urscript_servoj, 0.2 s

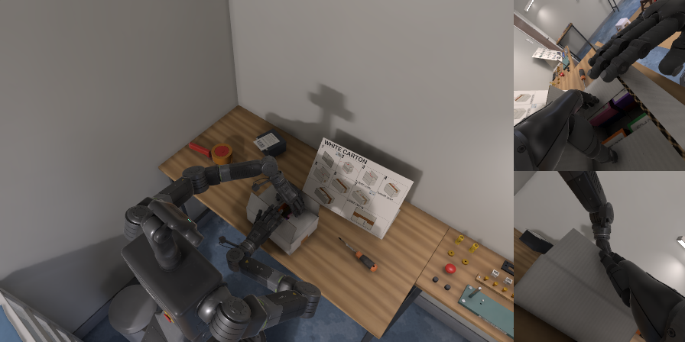R joints 53 17 -104 112 -37 -96 97, 426 29 904, 73 6 -68, 67 6 74, 31, tips 56 104 74, 27 146 94, 5 154 101, -18 147 95, -40 123 85. L joints 67 19 -65 64 90 -68 -60, 557 35 906, 11 -1 -99, 3 100 0, 96, tips 15 9 123, 21 -105 124, 4 -107 125, -13 -107 122, -28 -103 103. Torso joints 329. Base. Camera -134 -522 2273, 42 45 -78, 70 -71 -3
servoj([0.9254, 0.2950, -1.8127, 1.9497, -0.6429, -1.6809, 1.6973]) # right
rq_move(173) # right
set_thumb([0.056, 0.104, 0.074]) # right
set_index([0.027, 0.146, 0.094]) # right
set_middle([0.005, 0.154, 0.101]) # right
set_ring([-0.018, 0.147, 0.095]) # right
set_little([-0.040, 0.123, 0.085]) # right
servoj([1.1699, 0.3356, -1.1291, 1.1105, 1.5747, -1.1884, -1.0437]) # left
rq_move(0) # left
set_thumb([0.015, 0.009, 0.123]) # left
set_index([0.021, -0.105, 0.124]) # left
set_middle([0.004, -0.107, 0.125]) # left
set_ring([-0.013, -0.107, 0.122]) # left
set_little([-0.028, -0.103, 0.103]) # left
set_torso([0.329])
set_base([0.000, 0.000, 0.0000])

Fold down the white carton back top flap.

servoj([0.9286, 0.3049, -1.7953, 1.9025, -0.6143, -1.6143, 1.7227]) # right
rq_move(177) # right
set_index([0.027, 0.144, 0.097]) # right
set_middle([0.005, 0.153, 0.102]) # right
set_ring([-0.018, 0.144, 0.098]) # right
set_little([-0.040, 0.123, 0.084]) # right
servoj([1.1678, 0.3336, -1.1316, 1.1039, 1.5755, -1.1918, -1.0492]) # left
set_thumb([0.016, 0.007, 0.124]) # left
set_index([0.021, -0.105, 0.125]) # left
set_middle([0.005, -0.106, 0.126]) # left
set_little([-0.028, -0.105, 0.102]) # left
set_base([0.000, 0.000, 0.0004])
